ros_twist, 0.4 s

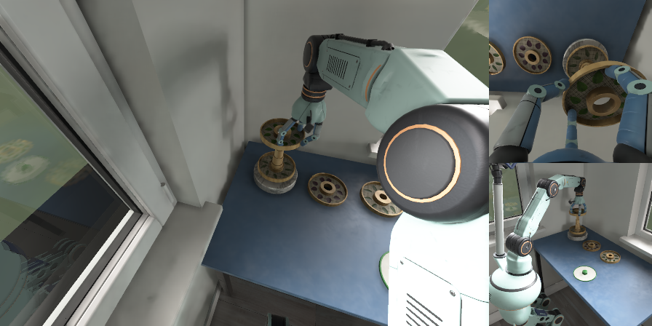R 544 170 1025, 0 -1 -100, 49 87 -1, 76, tips 0 -10 148, 54 35 146, -53 35 146. Base. Camera 53 229 1437, 64 16 -75, 24 -97 0

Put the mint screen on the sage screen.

twist: {linear: {x: -0.001, y: -0.001, z: -0.120}, angular: {x: 0.02, y: 0.01, z: 0.00}}
gripper: {position: 0.079}
thumb: {thumb_x: 0.000, thumb_y: 0.000, thumb_z: 0.000}
index: {index_x: 0.000, index_y: 0.000, index_z: 0.000}
middle: {middle_x: 0.000, middle_y: 0.000, middle_z: 0.000}
cmd_vel: {linear: {x: 0.000, y: 0.000}, angular: {z: 0.000}}
